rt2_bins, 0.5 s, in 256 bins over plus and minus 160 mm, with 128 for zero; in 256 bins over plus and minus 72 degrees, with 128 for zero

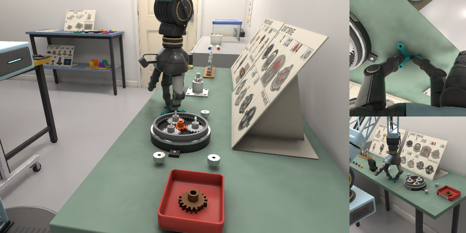R 608 218 31, -2 3 -100, -45 89 4, 23, tips 0 -24 176, 30 124 158, 0 23 178, -30 125 157. Camera 681 -533 313, -7 91 -40, 100 8 1

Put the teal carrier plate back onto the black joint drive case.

0 128 128 128 128 128 128 235 128 133 128 128 128 128 128 123 128 128 128 128
